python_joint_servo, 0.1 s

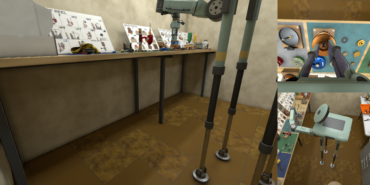R joints -20 103 84 88 77 97 99, 726 -235 890, 0 0 -100, -20 98 0, 26. Torso joints 585. Base. Camera -234 861 802, 78 -54 -30, -57 -82 -2
arm.servo_j([-0.346, 1.797, 1.464, 1.528, 1.349, 1.685, 1.730])
arm.gripper.move(0.026)
torso.move(0.585)
base.move(0.000, 0.000, 0.000)

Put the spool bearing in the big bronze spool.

arm.servo_j([-0.346, 1.803, 1.460, 1.521, 1.345, 1.690, 1.727])
